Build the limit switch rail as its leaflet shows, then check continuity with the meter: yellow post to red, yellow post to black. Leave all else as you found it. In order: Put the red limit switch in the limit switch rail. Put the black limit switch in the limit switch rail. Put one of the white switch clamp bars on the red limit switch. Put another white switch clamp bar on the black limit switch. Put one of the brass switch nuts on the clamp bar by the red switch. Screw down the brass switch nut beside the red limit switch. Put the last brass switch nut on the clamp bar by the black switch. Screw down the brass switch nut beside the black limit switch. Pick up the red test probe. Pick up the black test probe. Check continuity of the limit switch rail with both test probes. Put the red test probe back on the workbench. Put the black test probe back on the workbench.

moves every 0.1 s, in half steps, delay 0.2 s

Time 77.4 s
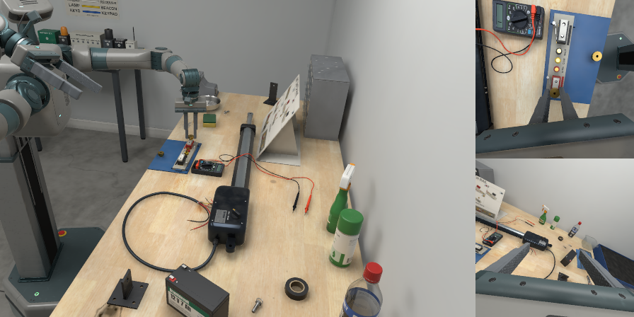C531 R411591475585550485499473404128e342614424 L461691609500600500401500488024e419628683

L497498501500592500500
L497498501500628500500
L497498501500642500500
L497498501500646500500
L497498501500648500500
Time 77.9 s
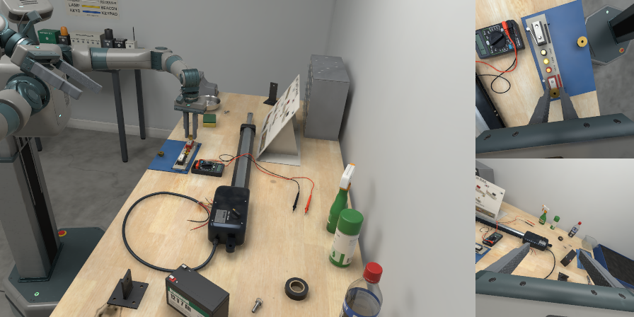C531 R411591475585550485499473404128e342614424 L461691609500600500407500536024e419628683

L497498501500648500500
L497498501500648500500
L497498501500648500500
L497498501500648500500
L497498501499648502500
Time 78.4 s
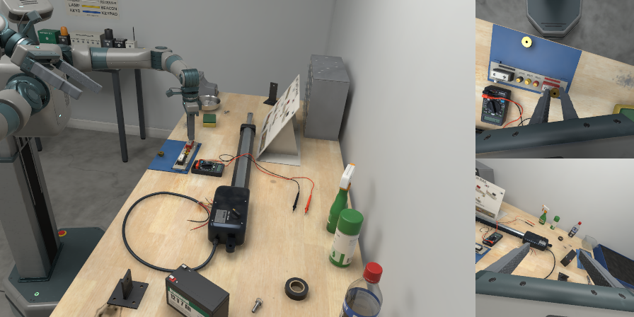C531 R411591475585550485499473404128e342614424 L461692609501600500483500599024e419627683

L497498501499648502500
L497498501500650500500
L497500501500650500500
L497500501500648500500
L497500501500648500500
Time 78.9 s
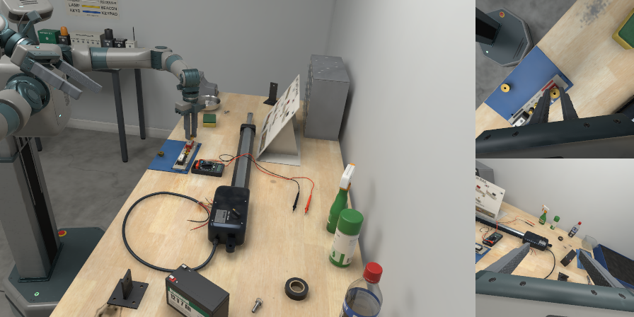C531 R411591475585550485499473404128e342614424 L461692609500600500577500564024e419627683

L497500501500648500500
L497500501500648500500
L497500501500648500500
L497500501500648500500
L497500501500648500500
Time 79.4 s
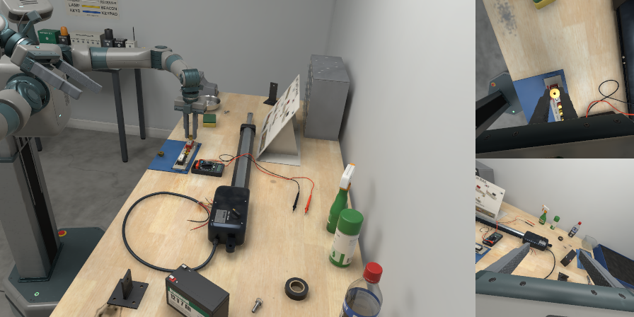C531 R411591475585550485499473404128e342614424 L461692609500600500594500466024e419627683

L497500501500650500500
L497500501500650500500
L497500501500648500500e500492496
L497500501500648500500
L497500501500648500500
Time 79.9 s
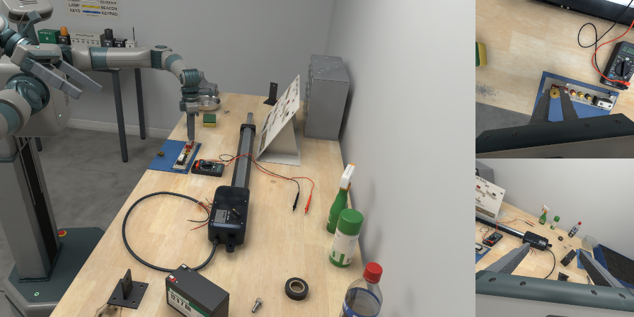C531 R411591475585550485499473404128e342614424 L461692609500600500517500402024e419626683

L497500501500648500500
L499500502502616501500
L499500502502570501500
hold
hold
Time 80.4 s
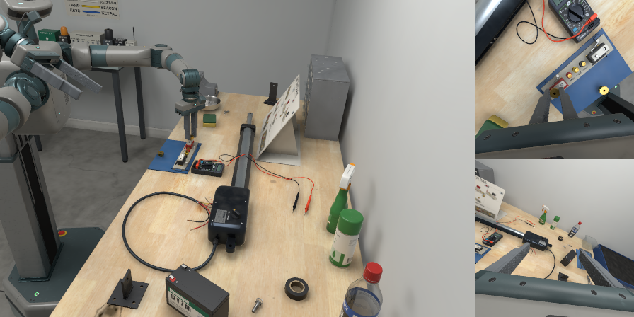C531 R411591475585550485499473404128e344615424 L461692609500600500429500430024e419625683

hold
hold
L497500501498500499510
hold
hold
L498496503
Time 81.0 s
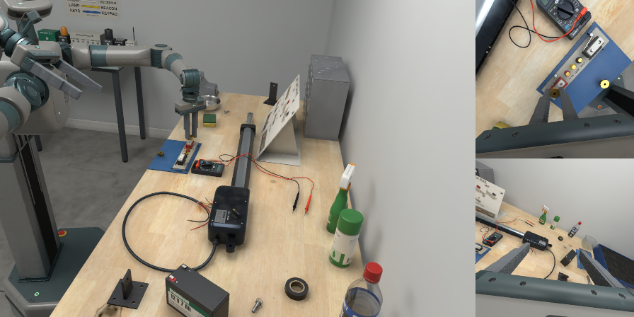C531 R411591475585550485499473404128e344614424 L461692609500600501424500435031e419625683

L498496503501486498500
L498496503501446498500
L499498502499402497500
L499498502498372499500
L499498502498360499500
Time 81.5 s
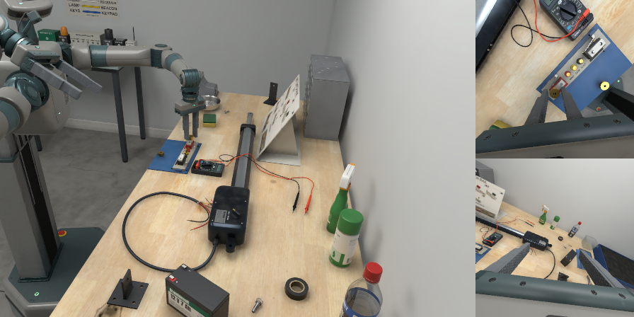C531 R411591475585550485499473404128e344614424 L461692609500600500429500429034e419625683

L498498503500356500500
L498498503500356500500
L497498501500356500500
L497498501500356500500
L497498501500356500500
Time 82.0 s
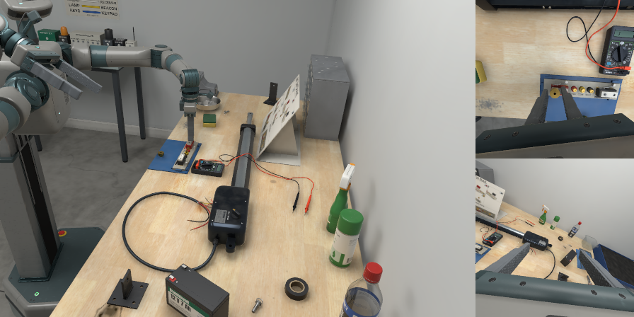C531 R411591475585550485499473404128e344614424 L461692609500600500516500401034e419626683

L496498502500356500500
L497498501500356500500
L497498501500356500500
L497500501500356500500
L496500502501356498500
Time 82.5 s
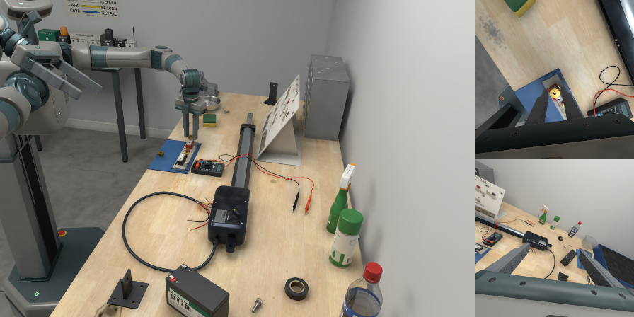C531 R411591475585550485499473404128e344614424 L461692609500600501592501462034e419627683

L496498502501356498500
L498498503501356498500
L499498502498356499500
L499498502498356499500
L497498501500356500500
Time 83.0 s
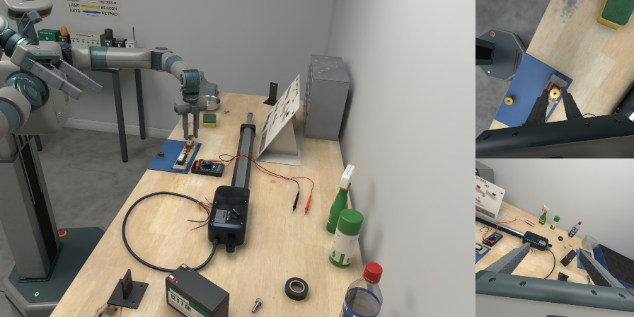C531 R411591475585550485499473404128e344614424 L461692609499600501587500550034e419628682

L497498501500356500500
L497498501500356500500
L497498501501356498500
L499498502500356500500e500500500
L497498501500370500481
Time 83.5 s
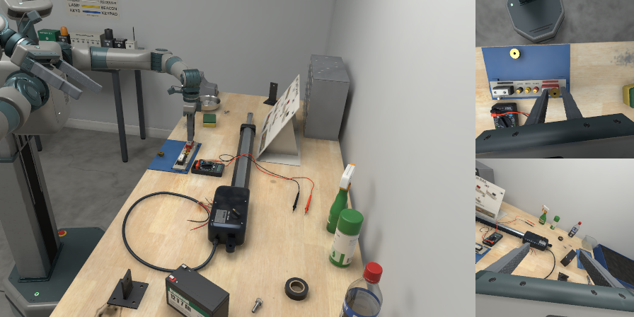C531 R411591475585550485499473404128e344614424 L461692609499600500494500600034e418630683

L499498502500410500500
L497498501
hold
hold
hold
